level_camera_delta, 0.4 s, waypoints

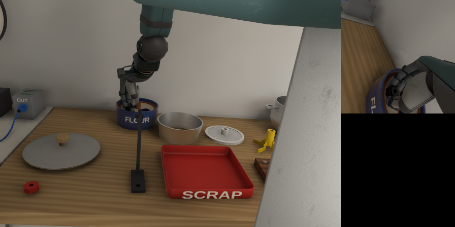R -102 316 834, 3 100 6, -52 -3 85, 22, tips 15 28 124, 24 65 126, 6 65 125. Camera 384, 3 37 93, 100 -9 0

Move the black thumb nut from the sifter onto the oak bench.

R501502498500500500502t500498500i500502500m500503500
